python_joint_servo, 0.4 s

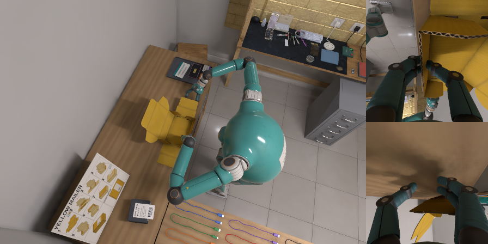R joints 27 87 -17 118 107 -40 -131, 461 -254 28, 33 63 -70, -89 45 -1, 40, tips 0 -29 145, 12 28 147, -12 28 147. L joints 82 65 -60 139 71 -64 -90, 372 44 55, 14 -49 -86, 99 1 16, 0, tips 0 4 144, 12 -9 146, -12 -9 147. Torso joints 403. Base. Camera 244 689 1510, 12 -45 -88, -94 -33 4
right.servo_j([0.479, 1.515, -0.298, 2.055, 1.860, -0.703, -2.285])
right.gripper.move(0.040)
right.move_thumb(0.000, -0.029, 0.145)
right.move_index(0.012, 0.028, 0.147)
right.move_middle(-0.012, 0.028, 0.147)
left.servo_j([1.431, 1.141, -1.045, 2.420, 1.241, -1.115, -1.564])
left.gripper.move(0.000)
left.move_thumb(0.000, 0.004, 0.144)
left.move_index(0.012, -0.009, 0.146)
left.move_middle(-0.012, -0.009, 0.147)
torso.move(0.403)
base.move(0.000, 0.000, 0.000)

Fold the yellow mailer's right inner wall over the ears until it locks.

right.servo_j([0.512, 1.533, -0.300, 2.084, 1.854, -0.706, -2.235])
left.servo_j([1.522, 1.033, -1.103, 2.380, 1.237, -1.268, -1.500])
left.move_thumb(0.000, -0.023, 0.127)
left.move_index(0.012, 0.015, 0.133)
left.move_middle(-0.012, 0.017, 0.132)
